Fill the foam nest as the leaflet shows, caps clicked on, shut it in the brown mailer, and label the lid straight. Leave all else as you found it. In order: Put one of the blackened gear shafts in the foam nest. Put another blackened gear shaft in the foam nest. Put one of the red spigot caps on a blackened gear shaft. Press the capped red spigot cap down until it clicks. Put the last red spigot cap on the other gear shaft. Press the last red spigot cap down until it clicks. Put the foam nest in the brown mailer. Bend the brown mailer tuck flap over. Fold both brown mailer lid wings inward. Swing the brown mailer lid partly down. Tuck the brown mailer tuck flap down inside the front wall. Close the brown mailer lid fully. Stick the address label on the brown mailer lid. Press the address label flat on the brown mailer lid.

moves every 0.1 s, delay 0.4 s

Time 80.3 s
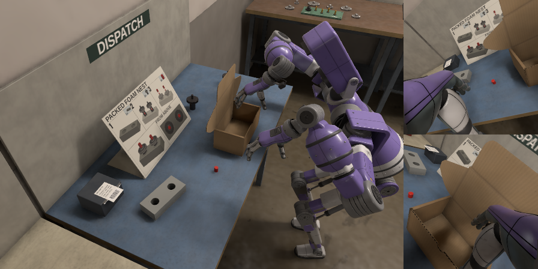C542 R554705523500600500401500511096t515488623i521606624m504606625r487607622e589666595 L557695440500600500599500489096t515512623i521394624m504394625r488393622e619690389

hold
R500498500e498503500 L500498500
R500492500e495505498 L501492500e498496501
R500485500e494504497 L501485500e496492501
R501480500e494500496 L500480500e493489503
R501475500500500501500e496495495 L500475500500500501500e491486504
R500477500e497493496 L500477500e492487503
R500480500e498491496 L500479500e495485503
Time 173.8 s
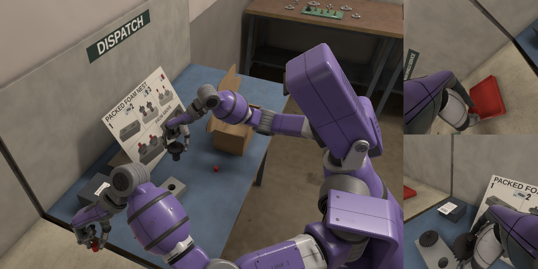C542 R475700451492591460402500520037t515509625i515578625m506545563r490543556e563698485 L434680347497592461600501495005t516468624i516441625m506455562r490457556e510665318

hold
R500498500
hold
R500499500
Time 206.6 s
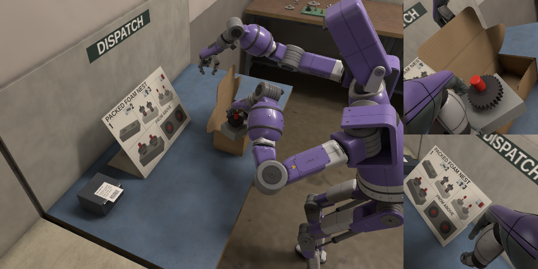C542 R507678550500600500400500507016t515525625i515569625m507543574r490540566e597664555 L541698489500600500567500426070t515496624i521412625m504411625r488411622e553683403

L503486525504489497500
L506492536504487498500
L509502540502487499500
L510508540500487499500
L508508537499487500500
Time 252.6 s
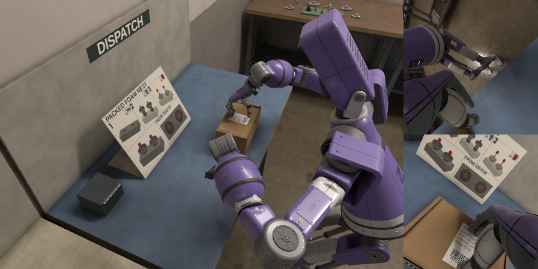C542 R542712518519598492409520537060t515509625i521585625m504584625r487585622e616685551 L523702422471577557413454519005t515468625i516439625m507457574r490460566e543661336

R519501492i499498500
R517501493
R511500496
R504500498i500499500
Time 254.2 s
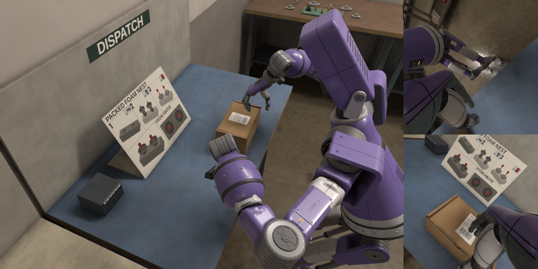C542 R560698514518598492403519514060t515509625i521584625m504584625r487585622e628676556 L523702422471577557413454519005t515468625i516439625m507457574r490460566e543661336

R500495501502497503500
hold
hold
hold
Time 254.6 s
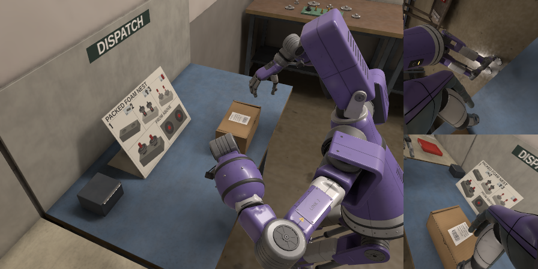C542 R565686522503600498401502486060t515509625i521584625m504584625r487585622e647671558 L523702422471577557413454519005t515468625i516439625m507457574r490460566e543661336

hold
hold
hold
hold
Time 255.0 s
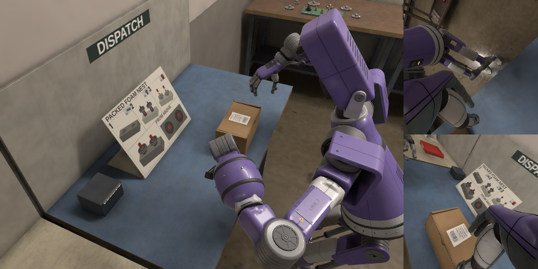C542 R565685522500600500401500483060t515509625i521584625m504584625r487585622e648671558 L523702422471577557413454519005t515468625i516439625m507457574r490460566e543661336

hold
hold
hold
hold
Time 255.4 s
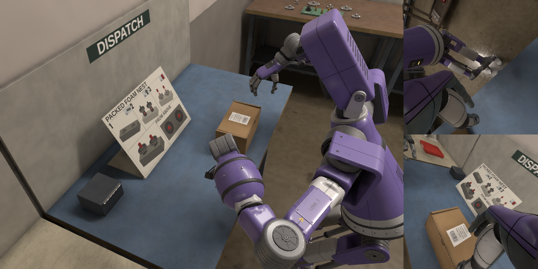C542 R565685522500600500401500483060t515509625i521584625m504584625r487585622e648671558 L523702422471577557413454519005t515468625i516439625m507457574r490460566e543661336

hold
hold
hold
hold
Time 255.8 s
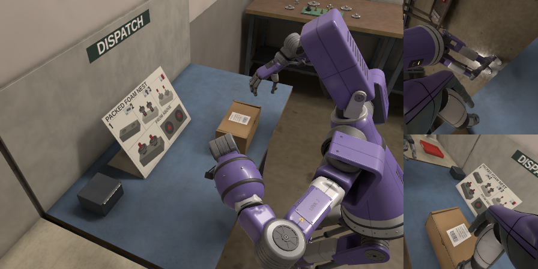C542 R565685522500600500401500483060t515509625i521584625m504584625r487585622e648671558 L523702422471577557413454519005t515468625i516439625m507457574r490460566e543661336

done
